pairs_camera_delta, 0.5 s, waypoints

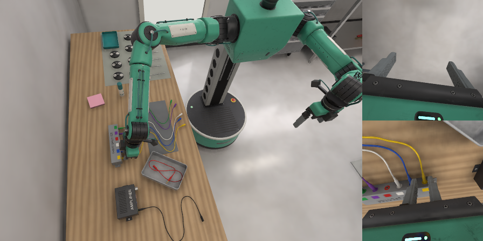R -252 156 931, -42 56 72, 26 83 -49, 22. L 529 6 848, -9 52 85, 96 -17 21, 110. Camera 934, 9 -52 -85

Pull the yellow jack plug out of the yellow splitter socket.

R: position x=-4 y=+9 z=+15 rotation rx=+0.2 ry=+0.0 rz=-0.6 | L: position x=+0 y=+0 z=+0 rotation rx=-0.1 ry=+0.0 rz=+0.0
